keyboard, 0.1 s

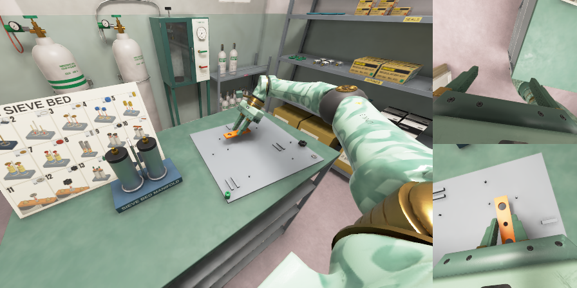R 92 396 560, -49 84 -23, -43 0 90, 29. L -514 227 -52, 0 100 0, 83 0 56, 110. Base. Head -34 40. Camera 459, 0 65 76, 100 0 0

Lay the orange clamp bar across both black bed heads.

R> a15 r12 s12 x10
